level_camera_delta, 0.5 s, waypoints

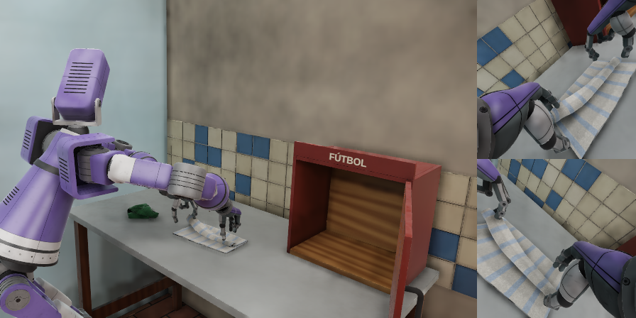R -16 635 1426, 3 100 7, 46 -8 89, 57, tips 15 11 125, 24 82 126, 6 82 125, -10 40 66. L -199 631 1554, 7 100 4, -85 8 -51, 61, tips 15 -8 124, 24 -84 125, 6 -84 125, -10 -40 66. Base. Camera 695, 1 23 97, 100 -3 0

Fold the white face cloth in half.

R484533493496500502501t500500500i500500500m500501500r500500499 L481512479499500503501t500500500i500499500m500499500r500501500
